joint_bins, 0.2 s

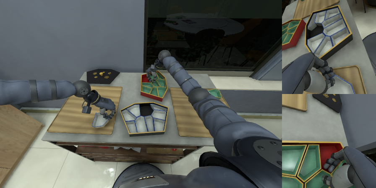R joints 57 25 -34 58 51 -80 -23, 676 -265 847, -18 -14 -97, 81 55 -23, 14, tips 15 33 124, 24 62 126, 6 61 125, -10 41 65, -22 40 58. L joints 102 32 -124 103 113 -42 -28, 445 85 852, -13 24 -96, -6 97 25, 0, tips 15 -40 124, 24 -54 125, 6 -53 125, -10 -40 61, -21 -40 55. Torso joints 663. Base. Head -16 49. Camera 126 -21 1371, 63 -18 -75, -27 -96 0

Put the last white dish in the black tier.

130 133 131 136 131 120 131 38 128 128 128 128 128 128 128 128 128 128 128 128 129 128 129 140 126 131 132 136 122 134 0 128 128 128 128 128 128 128 128 128 128 128 126 128 128 127 127 128 128 128 128 128
